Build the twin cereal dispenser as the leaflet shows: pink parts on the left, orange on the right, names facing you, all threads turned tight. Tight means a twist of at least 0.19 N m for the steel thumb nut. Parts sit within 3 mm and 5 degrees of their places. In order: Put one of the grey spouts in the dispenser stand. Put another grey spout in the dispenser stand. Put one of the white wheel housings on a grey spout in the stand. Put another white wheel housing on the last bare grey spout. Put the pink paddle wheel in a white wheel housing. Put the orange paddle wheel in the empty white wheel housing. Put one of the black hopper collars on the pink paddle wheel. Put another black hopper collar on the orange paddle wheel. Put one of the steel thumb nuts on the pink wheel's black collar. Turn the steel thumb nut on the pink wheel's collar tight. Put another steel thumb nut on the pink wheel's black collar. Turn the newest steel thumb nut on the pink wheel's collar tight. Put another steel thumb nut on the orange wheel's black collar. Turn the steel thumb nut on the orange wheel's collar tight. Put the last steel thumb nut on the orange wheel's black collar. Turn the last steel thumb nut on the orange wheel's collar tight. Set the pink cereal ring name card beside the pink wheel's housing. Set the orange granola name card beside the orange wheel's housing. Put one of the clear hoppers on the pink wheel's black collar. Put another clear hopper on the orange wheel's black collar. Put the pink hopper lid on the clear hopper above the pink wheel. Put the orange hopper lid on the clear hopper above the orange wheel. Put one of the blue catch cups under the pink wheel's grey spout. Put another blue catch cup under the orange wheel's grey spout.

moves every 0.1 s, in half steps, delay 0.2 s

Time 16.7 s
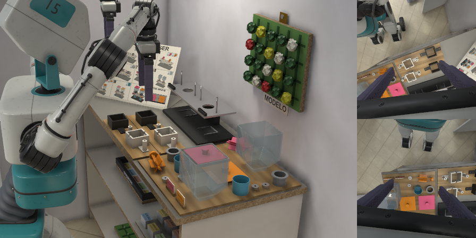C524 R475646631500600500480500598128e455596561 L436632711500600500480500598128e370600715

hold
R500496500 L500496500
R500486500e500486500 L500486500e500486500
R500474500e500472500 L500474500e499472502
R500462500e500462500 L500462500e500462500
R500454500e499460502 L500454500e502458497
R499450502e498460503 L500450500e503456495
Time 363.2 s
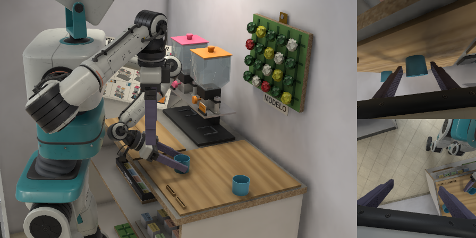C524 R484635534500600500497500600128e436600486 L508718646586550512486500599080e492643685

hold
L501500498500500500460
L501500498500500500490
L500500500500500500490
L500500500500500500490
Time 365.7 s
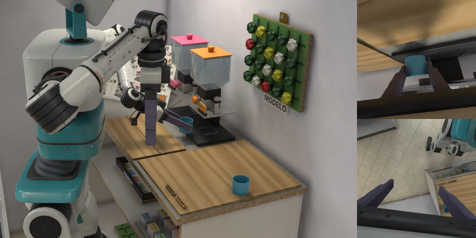C524 R484635534500600500497500600128e436600486 L512711715583550525471501596056e434632754

L456500600500492500500e417468501
L446502593500492500500
L444504592500492500500
L449508588500492500500
L464514572500494500500
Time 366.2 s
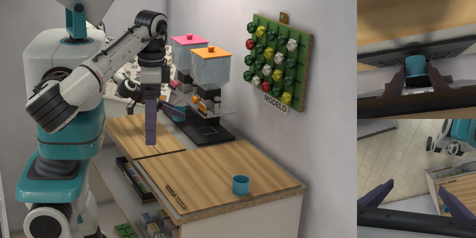C524 R484635534500600500497500600128e436600486 L503711744581551530465500594056e408622756

L480516553
L491510530502498501500
hold
L500500500500498500500
hold
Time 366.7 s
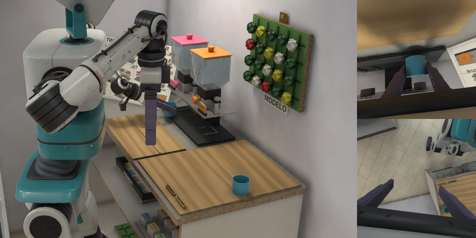C524 R484635534500600500497500600128e436600486 L495714762580550534461500592056e400619755

L504500500
L521498508
L539498517
L549502520
L552502522
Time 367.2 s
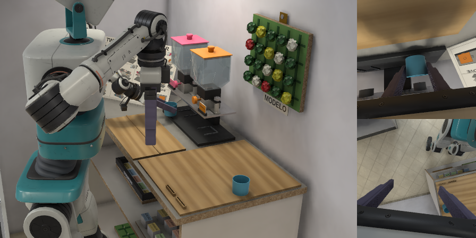C524 R484635534500600500497500600128e436600486 L497713763579550534460500592056e401619755

L549500520
L544500520
L537502516
L532504512
L518510509
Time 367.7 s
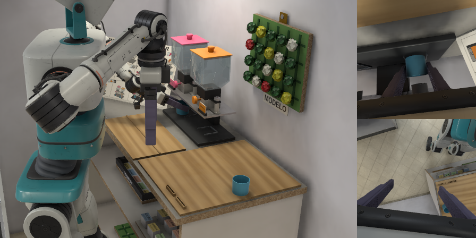C524 R484635534500600500497500600128e436600486 L510714768579550534460500592056e410623756

L505514503
hold
L498504499
hold
hold
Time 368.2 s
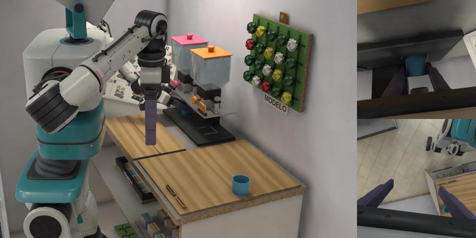C524 R484635534500600500497500600128e436600486 L515716770579550534460500592056e414624757

hold
hold
L500502500
hold
hold
L500502500500500500515
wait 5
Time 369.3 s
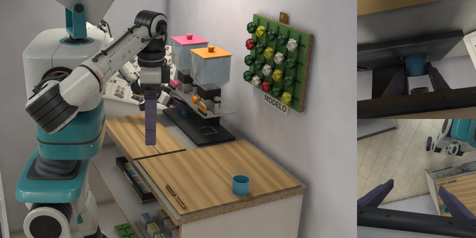C524 R484635534500600500497500600128e436600486 L515716770579550534460500592066e415624757

hold
L500500500
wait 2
L481500493
L463498484
L455496482
L454498479
L455498478
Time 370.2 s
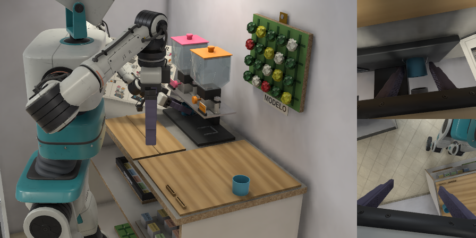C524 R484635534500600500497500600128e436600486 L511717768579550535460500592071e412623756

L459498471
L485490447500502500500
L515484425501504498503
L532480412501504498500
L536478405501506498500
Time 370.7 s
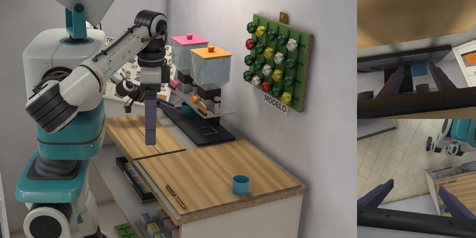C524 R484635534500600500497500600128e436600486 L500715759580550534461500592071e407621756

L537478403
L538478406499504497500
L536478405499506497500
L531480402501506498500e577530493
L526484399501506498500e592532483
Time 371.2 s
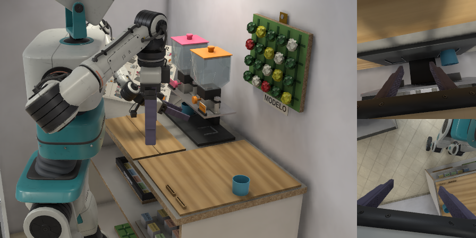C524 R484635534500600500497500600128e436600486 L510709733582549531464500593074e419627757

L523484400501506498503
L517490398
L511492397499504497500
L509492396499506497500e590546447
L508492397501506498500e589544437
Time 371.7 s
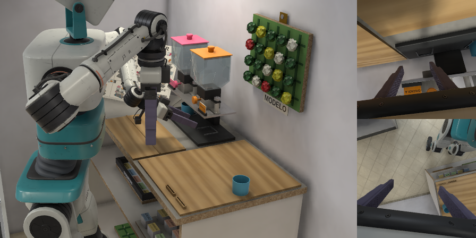C524 R484635534500600500497500600128e436600486 L516705705584548527469500595077e443637751

L506492396501504498500e586546428
L509494396501504498500e575548422
L515494397501506498500e566540418
L523494400500506500500e558532416
L536492402498506499500e549524420
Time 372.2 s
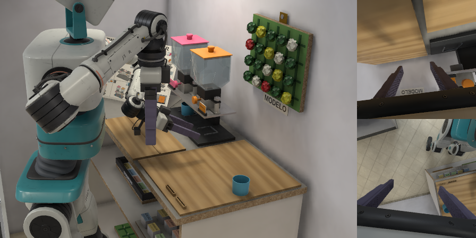C524 R484635534500600500497500600128e436600486 L519702676586546524473500596077e467650732

L545492406499506497500e543514421
L554492411501506498500e538506425
L561492415501506498503e534500432
L565494420498506499500e529494436
L566492421498506499500
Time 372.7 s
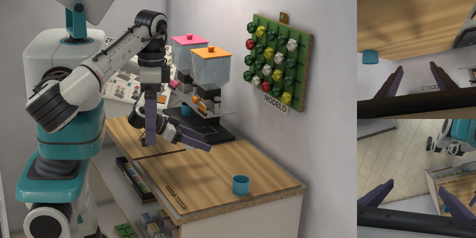C524 R484635534500600500497500600128e436600486 L529700649587544520478500598077e481656709

L567492419499506497500
L566496418499508497500
L560500420e513492433
L554506423500506500500e509492431
L541508436500506500500e504498444
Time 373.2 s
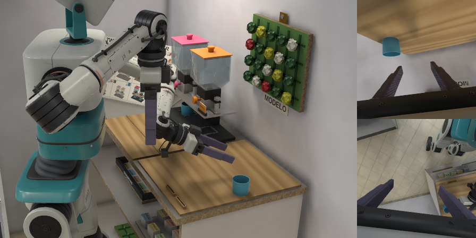C524 R484635534500600500497500600128e436600486 L547699626589543516482500598080e487655689

L526512453498506499500e500502461
L513508475
hold
hold
hold
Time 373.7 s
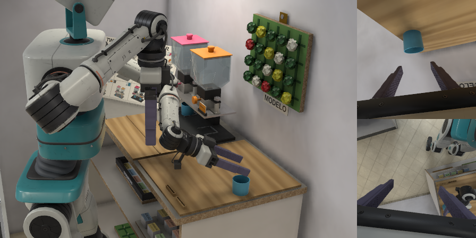C524 R484635534500600500497500600128e436600486 L557701611590542513486500599080e488655675

L502518501
L502536501503500499500
L502544501
L500544500
L499544502
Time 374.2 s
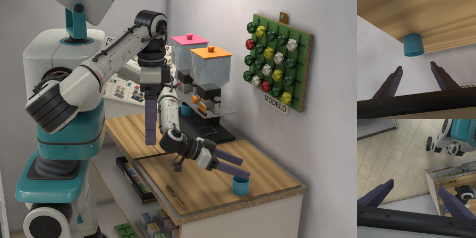C524 R484635534500600500497500600128e436600486 L557705611590542513486500599080e487657674

L500540500
L500536500e492510490
L500530500e495506490
L500518500
hold
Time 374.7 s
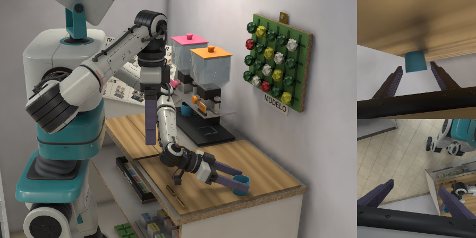C524 R484635534500600500497500600128e436600486 L557716611590542513486499599080e484662672

hold
L500500500500500500460
L500500500500500500460
L500500500500500500460
L500500500500500500460
L499500502500500500460
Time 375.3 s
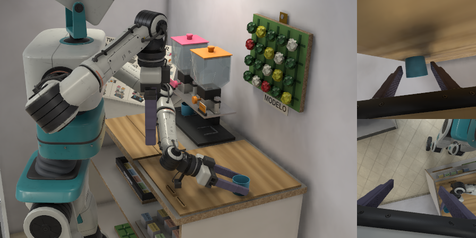C524 R484635534500600500497500600128e436600486 L557719611590542513486499599079e483662671

L500500500500500500490
L500500500500500500490
L500500500500500500490
hold
L500500500
hold
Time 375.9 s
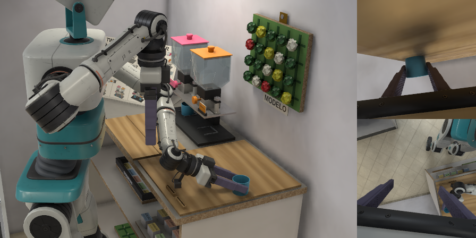C524 R484635534500600500497500600128e436600486 L557719611590542513486499599056e483662671

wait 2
L493486515500498500500
L487472534
L476474563500496500500
L468482584500492500500e503492576
L465486593500492500500e499490579
L463488597501492498500e494490580
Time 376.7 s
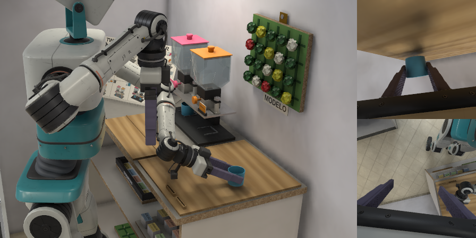C524 R484635534500600500497500600128e436600486 L553714621589542515484500599056e484661680

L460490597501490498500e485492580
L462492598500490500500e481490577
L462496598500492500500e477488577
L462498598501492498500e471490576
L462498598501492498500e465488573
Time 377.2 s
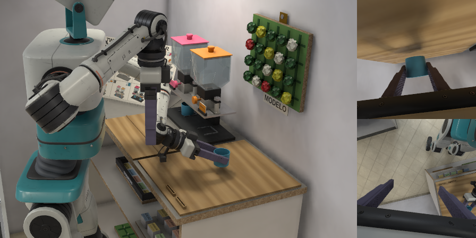C524 R484635534500600500497500600128e436600486 L542711648588542521477500597056e482658703

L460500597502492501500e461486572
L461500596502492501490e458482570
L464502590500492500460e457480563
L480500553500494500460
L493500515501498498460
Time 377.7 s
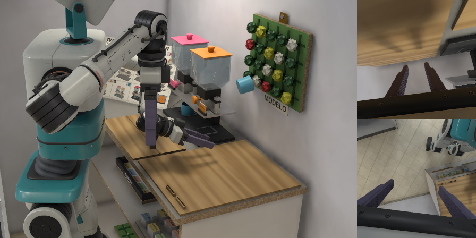C524 R484635534500600500497500600128e436600486 L531710675587542527471500596046e472654725

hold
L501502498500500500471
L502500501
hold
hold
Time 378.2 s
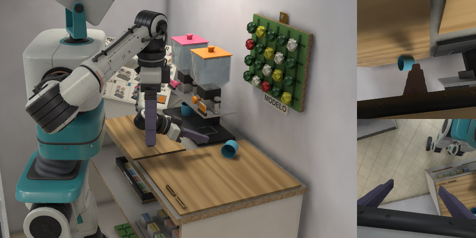C524 R484635534500600500497500600128e436600486 L530711679586542528469500595000e468652729

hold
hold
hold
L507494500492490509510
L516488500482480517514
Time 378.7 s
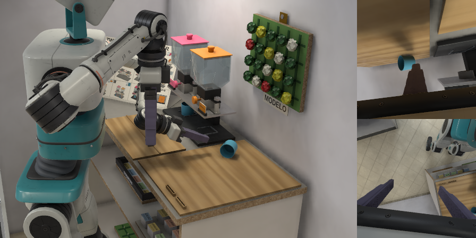C524 R484635534500600500497500600128e436600486 L530711679586542528469500595000e468652729

L519486500479476520500
L517486499479474520523
L517488499478476517500
L518488497476476516511
L520488498476476516500
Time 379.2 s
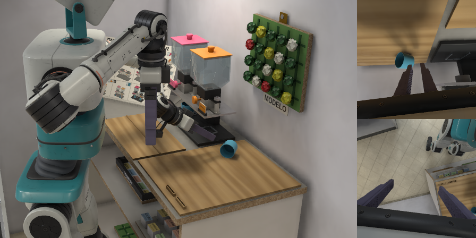C524 R484635534500600500497500600128e436600486 L534707679572560535450509586023e471650728

L521490496476476513513e514486492
L519492495476476513500
L519492495474476512512
L519494495474476512500
L519494495474476512512
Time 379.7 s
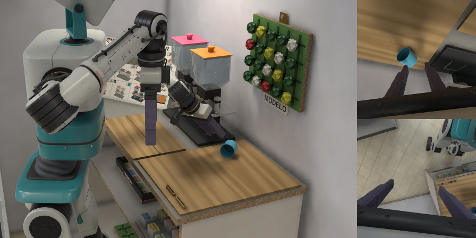C524 R484635534500600500497500600128e436600486 L540705678554577534430519569057e475647725

L520494494473476510500
L520496494473478510508
L519500493473478510500
L518502494477478507500
L509502496486488503500
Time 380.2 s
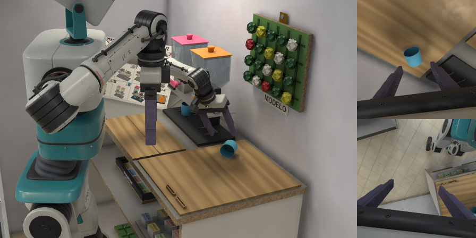C524 R484635534500600500497500600128e436600486 L545703677537590522414525545079e476647723

L504500498
hold
L500500500
L500504500
L504518500503498499500
L508532498505498499500
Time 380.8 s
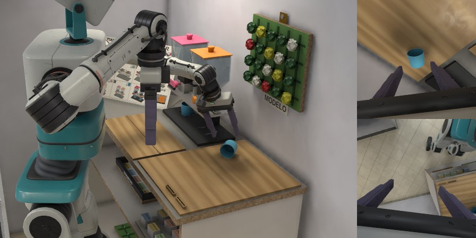C524 R484635534500600500497500600128e436600486 L547704676534593517410526536079e477647722

L509540496507500497500e507508485
L509544496507500497500
L509540496504500498500
L508538498
L509532496501500498500
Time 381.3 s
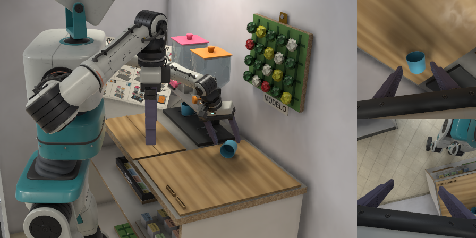C524 R484635534500600500497500600128e436600486 L549712675535591522410526536079e478650719

L507528497
L505516499
hold
L498500499
L498500499500500500460
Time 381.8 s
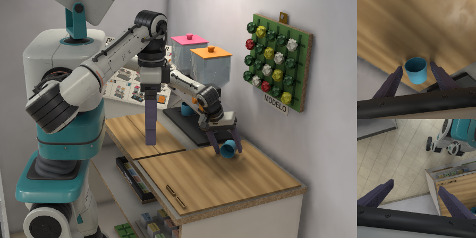C524 R484635534500600500497500600128e436600486 L551720675536591523410526536079e478653716

L500500500500500500460
L500500500500500500460
hold
L500500500500500500460
L500500500500500500490
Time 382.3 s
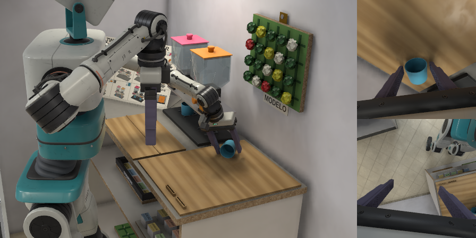C524 R484635534500600500497500600128e436600486 L551720674536591523411526536062e478654716

L500500500500500500490
L500500500500500500490
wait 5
L497478501
L493458500497496501500
L474458496486488503500
L453468493480480506500
L443474489477476507500e480496530
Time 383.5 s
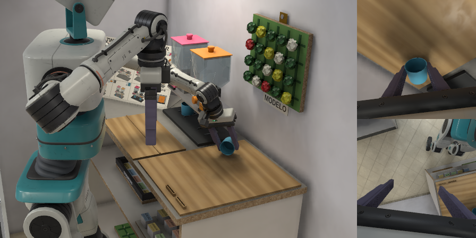C524 R484635534500600500497500600128e436600486 L550716674535591522410527535055e478652717

L443478489475474506500e479494531
L443480489475474506500e473502533
L443480489475474506500
L446480493475474506500
L451482496476474504500
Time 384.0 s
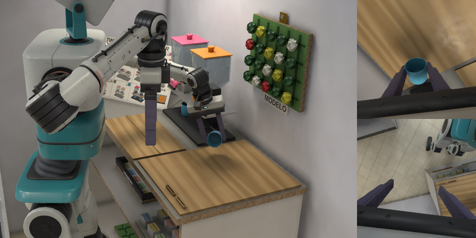C524 R484635534500600500497500600128e436600486 L535708672527596508404527508055e472652726

L456486499476476502500
L460488504474476501500
L465492507475474499500
L469496512476474497500
L474498517475476494500
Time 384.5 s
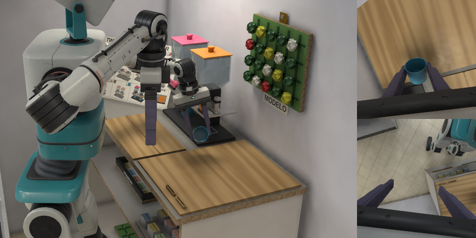C524 R484635534500600500497500600128e436600486 L522703671525596491405522478055e461653736

L479500520474476493500
L481502524475476492500
L484504526477476491500e424476533
L488504523479478492500e426504518
L491506523484482492500e431526505
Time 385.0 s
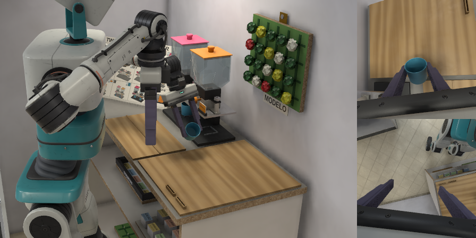C524 R484635534500600500497500600128e436600486 L515703676534591475415519451055e441648748

L493506524486482492500e433530499
L496506526485480491500e429530494
L495508527483480490500e426528491
L495510532484478488500e420528485
L498510534483476485500e413544471
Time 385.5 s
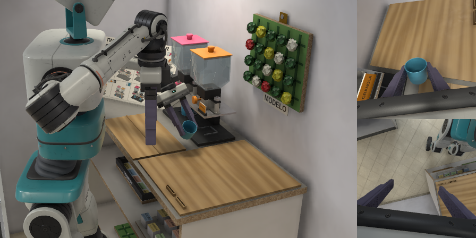C524 R484635534500600500497500600128e436600486 L513704683547582468428515432055e422653750

L500510539483474482500e408558451
L500512542483474482500e411564439
L504514544484474481500e421564426
L505514545485474482500e430568411
L505512545486474480500e441562404
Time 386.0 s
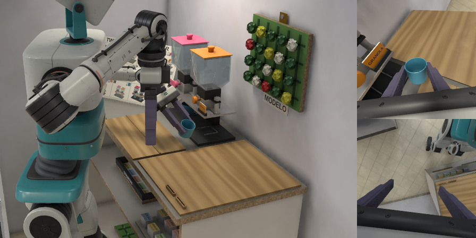C524 R484635534500600500497500600128e436600486 L512707693565568467447510416055e398666740

L506514544486474480500e453542420
L508514545487474478500e463524441
L507514546487474478500e470514454
L507512546487474478500e476510462
L506512544489476479500e484508472
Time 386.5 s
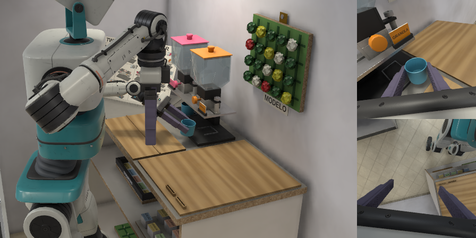C524 R484635534500600500497500600128e436600486 L514711705584549477471505404055e382679719

L505508531492482486500e491504483
L502504513e497502493
hold
hold
hold
